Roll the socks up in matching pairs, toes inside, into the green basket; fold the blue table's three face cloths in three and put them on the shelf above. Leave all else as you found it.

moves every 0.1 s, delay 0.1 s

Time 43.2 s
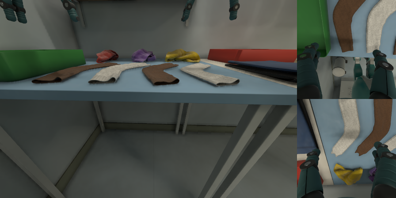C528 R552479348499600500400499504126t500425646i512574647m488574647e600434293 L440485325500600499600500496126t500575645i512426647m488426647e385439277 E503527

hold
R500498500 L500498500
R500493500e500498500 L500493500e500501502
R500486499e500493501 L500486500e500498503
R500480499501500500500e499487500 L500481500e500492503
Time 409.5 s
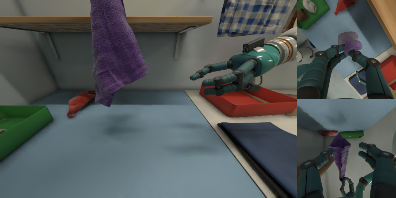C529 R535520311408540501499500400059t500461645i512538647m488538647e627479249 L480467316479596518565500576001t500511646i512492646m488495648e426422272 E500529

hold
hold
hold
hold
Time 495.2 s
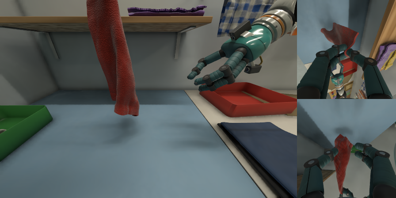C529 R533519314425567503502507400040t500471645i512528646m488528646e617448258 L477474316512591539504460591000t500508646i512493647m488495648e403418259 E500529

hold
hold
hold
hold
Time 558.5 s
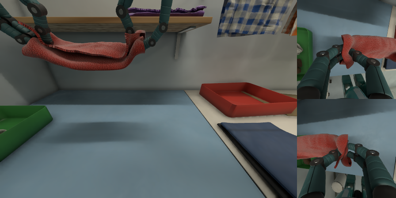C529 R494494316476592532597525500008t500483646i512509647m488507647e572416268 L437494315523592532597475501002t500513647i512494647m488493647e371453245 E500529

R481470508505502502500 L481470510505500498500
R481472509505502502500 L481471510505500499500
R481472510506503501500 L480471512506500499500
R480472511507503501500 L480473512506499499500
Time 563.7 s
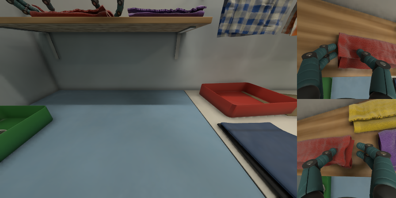C529 R463471368485573567598522499048t500467646i512532647m488532647e520441272 L403472368516573567598479499048t500533646i512468647m488468647e381454260 E500529

R503499500500500497500 L497500500500500503500
R503500500500500498500 L496500500500500503500
R505500501500500498500 L496499500500500502500
R505499500500500498500 L495499500500500502500
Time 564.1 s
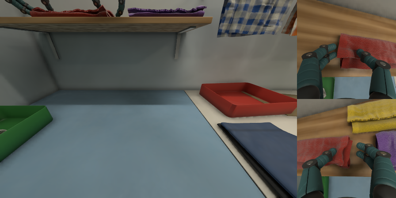C529 R465471368488573567598518499048t500467646i512532647m488532647e519441272 L402472368513573567599483499049t500533646i512468647m488468647e382453260 E500529

R503498499 L497498499
R501495499 L499495499
R500492498 L500492499
R500490498 L500490498
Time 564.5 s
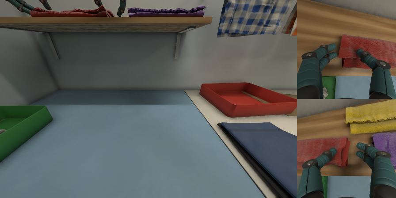C529 R466470368489574567599516499048t500467646i512532647m488532647e519440272 L401470368512574567599485499049t500533646i512467647m488468647e381453260 E500529

R500489498 L500489497
R500490497 L500489497
R500491496 L500491497
R500493497 L500493497
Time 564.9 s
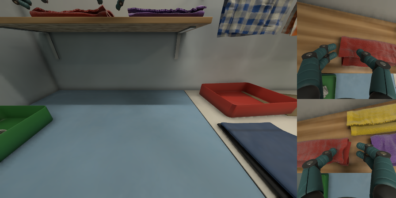C529 R466465366488574567599517499048t500467646i512532647m488532647e519438270 L401465367512574567599485499049t500533646i512467647m488468647e382451259 E500529

R500496498 L500496498
hold
hold
hold
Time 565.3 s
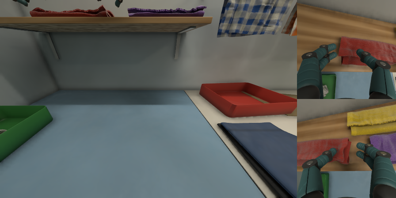C529 R466464366488574567599517499048t500467646i512532647m488532647e519437270 L401464366512574567599485499049t500533646i512468647m488468647e382450259 E500529

R500501499500500498500 L500499496499500500500t500508500i500493500m500492500
R500503498501500497500 L500498493t500516500i500484500m500483500
R500507496501500496500 L500497489498499501500t500523500i500477500m500477500
R501508496501500495500 L501497485496499501500t500518499i500481499m500481499
R500510496502500495500 L501497484496499501500t500511499
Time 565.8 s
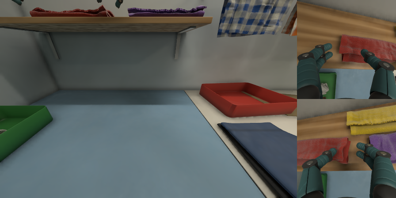C529 R466466365492573567599512499048t500467646i512532647m488532647e520436270 L401463362511575565599485500086t500552646i512449648m488450647e380449257 E500529

R499511497502500495500 L500497484496499501500
R500511498501500496500 L500498483496499501500i500498500m500498500
R500510498500500496500 L500498483496500501500
R500509499 L500499484496500501500
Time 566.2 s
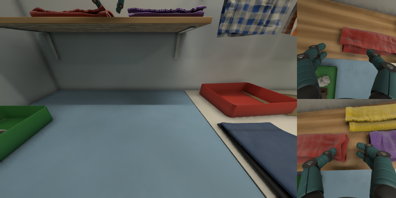C529 R466470364497572569600505499048t500467646i512532647m488532647e520436270 L401462356509579561599487502099t500559645i512442646m488443646e379448254 E500529

R499509500500500498500 L500499483496499502500
R500507500 L500500483496499502500
R500505500 L500500484496499501500
L500501484496499501500
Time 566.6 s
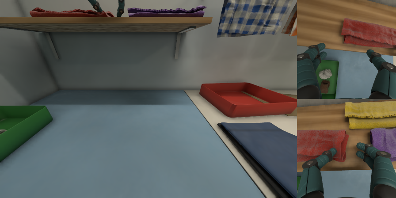C529 R466473363499572569600502499048t500467646i512532647m488532647e520437271 L400462348506583556599490504100t500559645i512442647m488442647e376446250 E500529

L500502484496499501500
R499499499 L500503484495499501500
R499496499 L499503483495499501500
R500492498500500501500 L500502484496499501500
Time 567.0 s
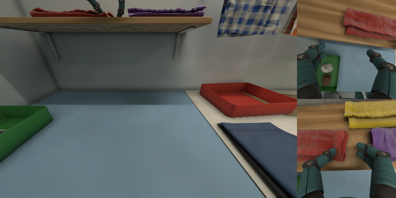C529 R466473363499572569600502499048t500467646i512532647m488532647e520437271 L400463340504586551599492506100t500559645i512442647m488442647e374445247 E500529

R501489497500500502500 L500503484496499501500
R502486496500500503500 L500503485496499501500e497495492
R503485494500500504500 L500504487496499501500
R503486491500500505500 L500503490498499501500
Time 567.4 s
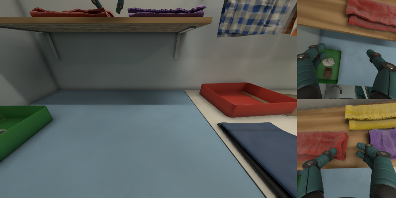C529 R466469362497572569600505499048t500467646i512532647m488532647e522434270 L400464334502589546599493508100t500559645i512442647m488442647e373444244 E500529

R503488489500500505500 L500502493498499501500
R502493493
hold
hold
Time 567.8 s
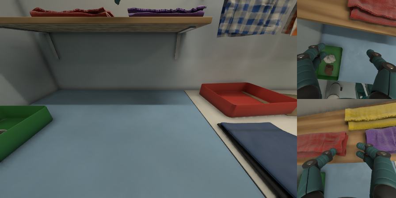C529 R467464358493572569599511499048t500467646i512532647m488532647e528426270 L400465331500590544599495509100t500559645i512442647m488442647e372444243 E500529

R500500500
L500500500
R502499496499500500500t500492500i500508500m500508500 L500501497500501500500t500508500i500493500m500492500
R506500490498500500500t500484500i500516500m500517500 L499503492499502501500t500510500i500490500m500490500
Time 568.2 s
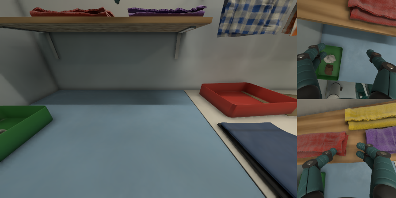C529 R467464358493572569599511499048t500467646i512532647m488532647e528426269 L400465331500590544599495509100t500559645i512442647m488442647e372444243 E500529

R511500480495500500500t500477500i500523500m500523500 L499506486497504503500
R517499470493501500500t500475500i500526500m500526500e525475493 L499510480496507504500
R521499465492501500500t500481500i500521499m500521499e529473490 L498513476495509505500
R523500464491501500500t500487499i500513499m500513499 L498515475495509505500
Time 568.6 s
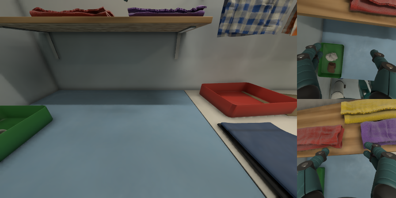C529 R473464348493577564599511497102t500440646i512559648m488559647e539416267 L399469324499592540600500501120t500569645i512432647m488432647e370444237 E500529

R525499466491501501500t500492499 L498517476495510505500
R527504467492501500500 L498521477494512505500
R527507469493502500500t500499500 L498522478494512506500
R527511471494502500500 L497523479494512506500
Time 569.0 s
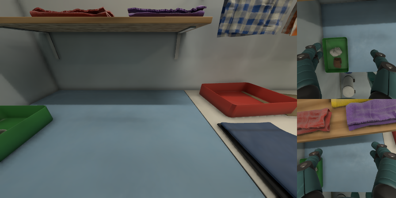C529 R483465335493583555599511495120t500430645i512568647m488568646e550410264 L398476315498594534599506487120t500569645i512432647m488432647e367444232 E500529

R528516473495502500500 L497525481494513506500
R528520475495502500500e527494493 L498525482495513506500
R528522476495502500500e527495492 L498526483495513505500
R528523477495502500500e525497493 L497526484496513505500
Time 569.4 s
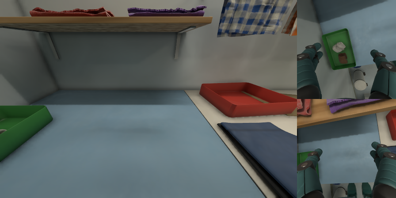C529 R496473321495587548599511491120t500430646i512568647m488568646e566406260 L397488305495596526593514465120t500569645i512432647m488432647e365445224 E500529

R526524477495502500500 L498525485497513505500
R526526477495502500500 L498526485497513505500
R525527479496502501500 L498524486498512505500
R525528480496502501500 L498523487498512504500
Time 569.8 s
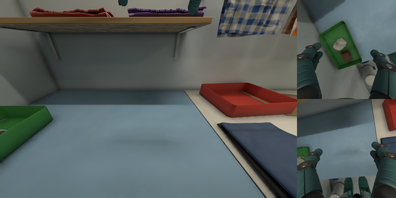C529 R506482312495590544599511488120t500431646i512568647m488568646e574406258 L396498299493597523584518449120t500569645i512432647m488432647e364445220 E500529

R524530480496502500500 L498523487498512504500
R522531481496502500500e513504499 L497523488499512504500
R520532483496502500500 L498521490499511504500
R518530486497501500500 L498519492499510503500
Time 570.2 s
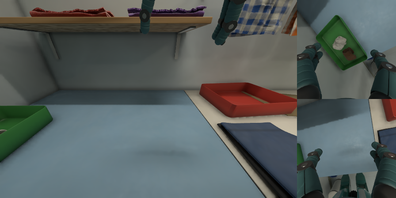C529 R518497302496592538598511484120t500431646i512568647m488568646e583408257 L395509292491597522571522433120t500569645i512432647m488432647e363445214 E500529

R515525489498501500500 L499516494499508502500
R511518492498501500500 L499511496500506502500
R506511496 L499506497500504501500
R502505498 L499502499
